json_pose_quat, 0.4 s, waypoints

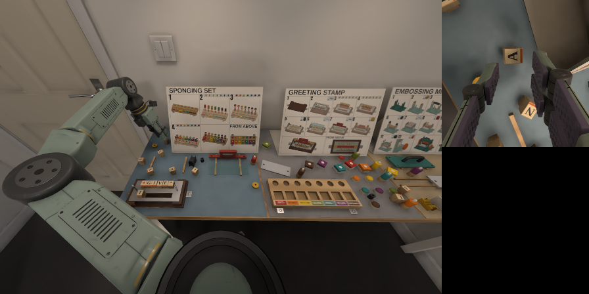R 774 289 74, 11 -23 -97, -33 -93 18, 35. Base. Head 0 46. Camera 237 0 539, 70 0 -72, 0 -100 0
{"arm": {"position": [0.774, 0.289, 0.074], "rotation": [0.107, 0.978, -0.161, 0.076], "gripper": 0.035}, "base": [0.000, 0.000, 0.000], "head": [-0.001, 0.799]}

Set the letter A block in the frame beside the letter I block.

{"arm": {"position": [0.784, 0.281, 0.042], "rotation": [0.107, 0.979, -0.157, 0.077]}}
